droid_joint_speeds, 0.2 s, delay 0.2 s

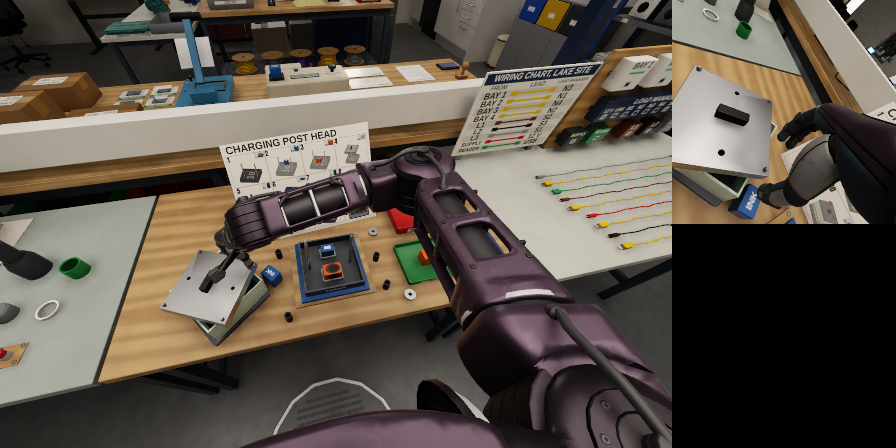R joints 82 13 -97 110 46 -66 66, 436 127 182, 0 0 -100, 77 64 0, 50, tips 13 8 104, 20 70 105, 5 70 105, -8 34 53, -18 33 49. Torso joints 727. Base. Head -13 52. Camera 125 -18 642, 61 -14 -78, -22 -98 0

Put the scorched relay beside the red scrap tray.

[0.38, 0.47, -0.35, 0.52, -0.04, -0.21, 0.79, 0.39, 0.000, 0.000, 0.000, 0.000, 0.000, 0.000, 0.000, 0.000, 0.000, 0.000, 0.000, 0.000, 0.000, 0.000, 0.000, -0.023, 0.000, 0.000, 0.00, 0.00, 0.00]
